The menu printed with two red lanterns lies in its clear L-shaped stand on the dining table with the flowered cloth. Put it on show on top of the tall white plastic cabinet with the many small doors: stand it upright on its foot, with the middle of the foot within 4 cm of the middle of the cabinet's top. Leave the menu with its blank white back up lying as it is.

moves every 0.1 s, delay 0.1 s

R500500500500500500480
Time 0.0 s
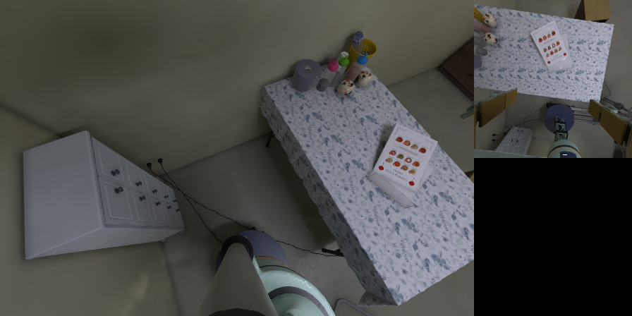C569 R657602299500600500540500408176e585445239

R501504503498499500500
R502511508496497499460
R504519516493496499500
R504525521490494498460
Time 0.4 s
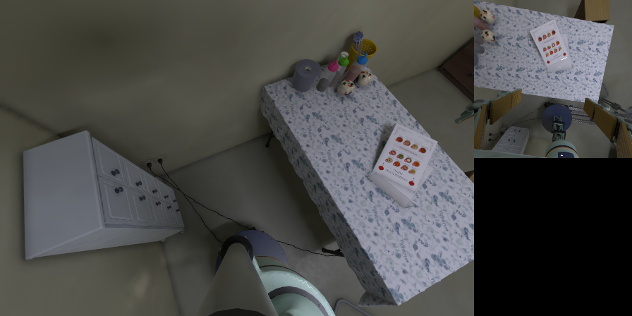C569 R657605302501600496543496410152e586447242

R504532526487492497471
R504537530486491496466
R504540533486491494500
R503541534487491493471
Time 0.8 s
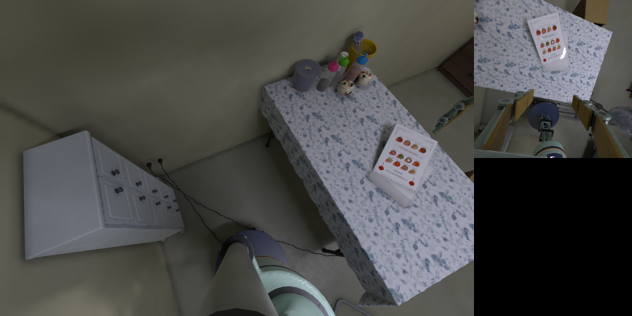C569 R659619313505597478552478417098e594458261

R501541535487490492500
R502541535488490491469
R502541535489490490500
R502540534489490489469
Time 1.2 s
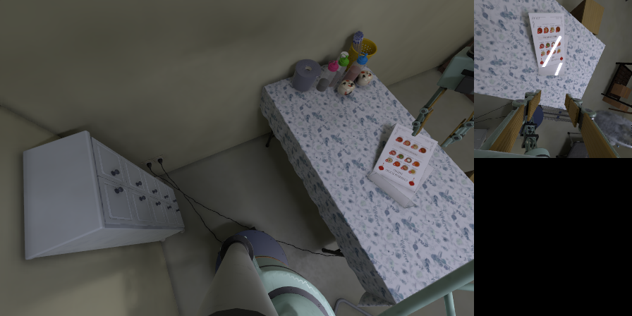C569 R660636328518590461559458431060e597476287

R501541535490490488500
R501541535491489488500
R502540535492489487500
R502540535493489486500
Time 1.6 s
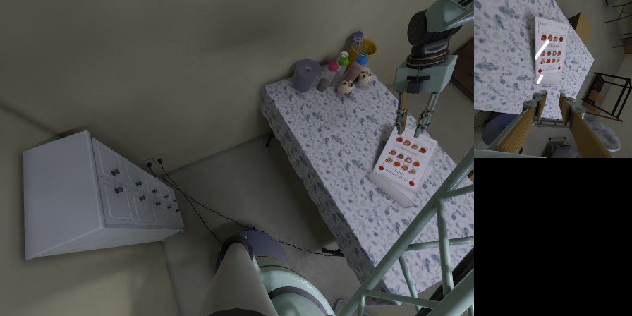C569 R661653342537579451560440448036e594497310

R503541535493489485500
R504541535494488485500
R505541534495488484500
R505540532496488483500
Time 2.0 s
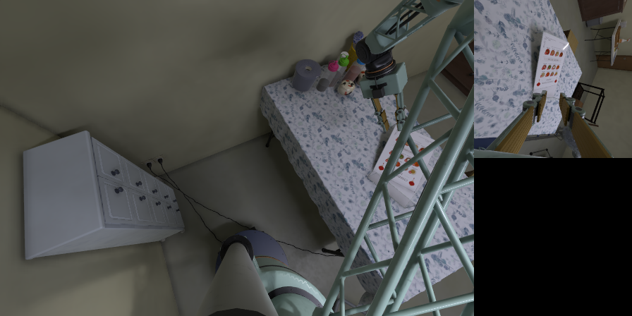C569 R662671357557564449553424463036e587521329

R507540531497487483500
R509538529498487483500
R511536527499487483500
R512535525500486484500
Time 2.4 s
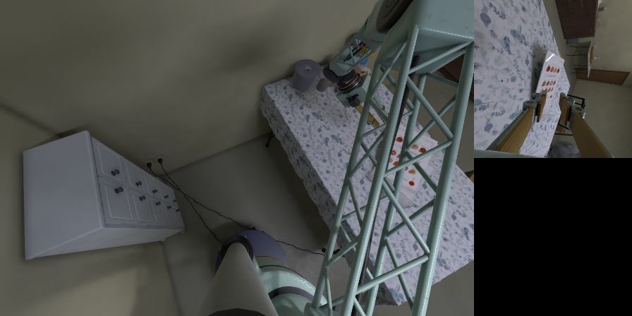C569 R666687370577547456539412475036e581547342

R515533521500486484500
R518530517501486483500
R520527512502487485500
R520521507502488487500
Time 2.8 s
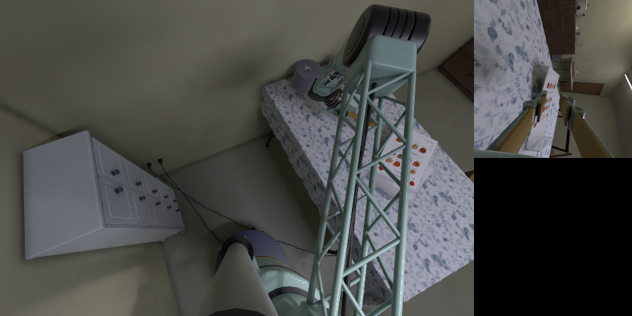C569 R672701379591528469522405480036e578572348

R519515503502490489500
R517512500502491491500
R512506499501494494500
R505502498
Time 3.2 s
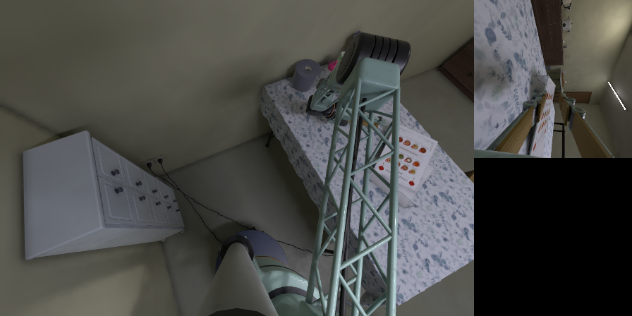C569 R680707380597515480511403480036e582587349

hold
hold
R501501500
R504506498
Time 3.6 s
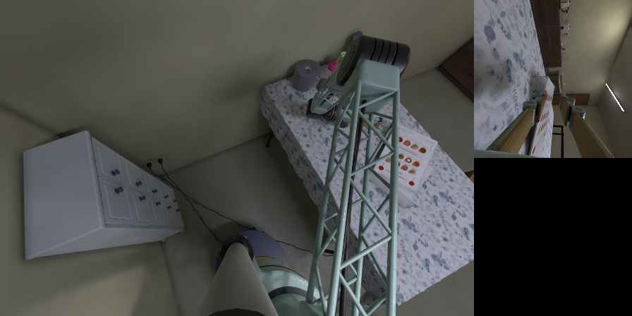C569 R680707380597514482510403480036e583588348

R509512496
R514517493500499500500
R518519492
R524518491
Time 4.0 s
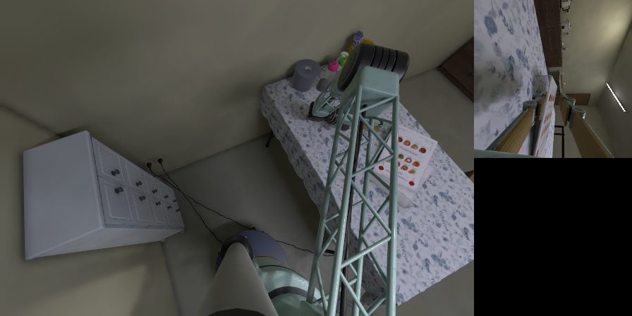C569 R685713378597514482510403480036e585592348

R529515492
R532510492
R533505493
R533502494
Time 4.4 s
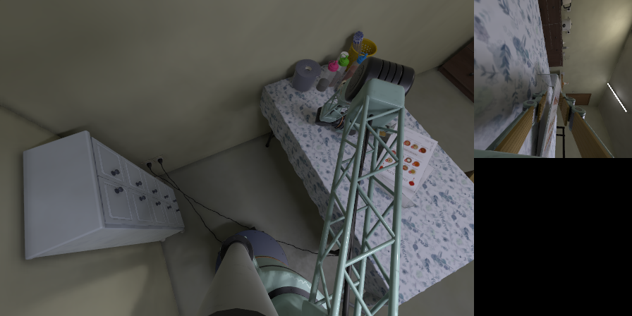C569 R699718374597513482510402480036e596600343

R533502494
R529502495
R525501495
R519500496
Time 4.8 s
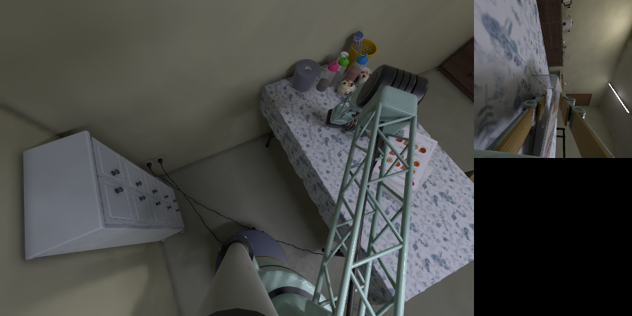C569 R712719372597514482510403480036e605603339

R514499497
R507496499
R502491500500499500464
R500486500
